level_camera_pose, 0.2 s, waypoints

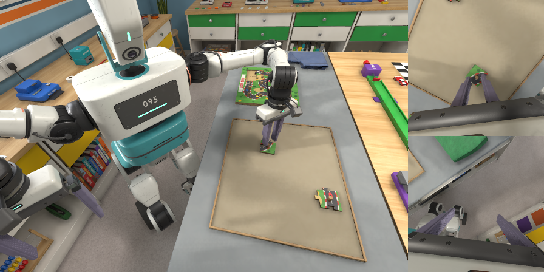R -334 433 162, 0 100 0, -80 0 -60, 128. L 202 573 525, 0 100 0, -89 0 -45, 32. Base. Camera 628, -6 71 70, 100 8 0
R417608290500600500420500440128 L550643381500600500411500455032 B500500500

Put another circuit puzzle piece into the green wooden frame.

L551643381500600500410500456032
